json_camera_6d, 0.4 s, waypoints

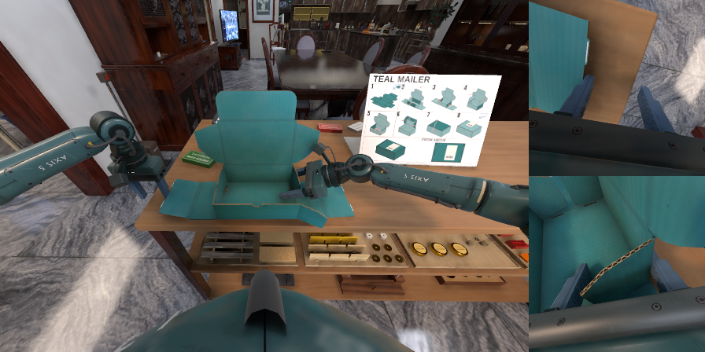R 65 29 546, -85 23 47, 21 -68 71, 75. L -320 53 514, 1 74 67, -100 1 0, 59. Base. Head 0 42. Camera 1224, 0 -75 -67
{"right": {"position": [0.065, 0.029, 0.546], "rotation": [-0.478, -0.702, -0.529, 0.210, -0.675, 0.707], "gripper": 0.075}, "left": {"position": [-0.320, 0.053, 0.514], "rotation": [0.004, 0.673, -0.740, -1.000, 0.008, 0.002], "gripper": 0.059}, "base": [0.000, 0.000, 0.000], "head": [0.002, 0.731]}

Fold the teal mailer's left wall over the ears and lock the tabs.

{"right": {"position": [0.066, 0.040, 0.553], "rotation": [-0.507, -0.681, -0.528, 0.202, -0.690, 0.695], "gripper": 0.075}, "left": {"position": [-0.282, 0.025, 0.500], "rotation": [0.015, 0.728, -0.686, -0.979, 0.151, 0.139], "gripper": 0.060}, "base": [0.000, 0.000, 0.001], "head": [0.003, 0.731]}
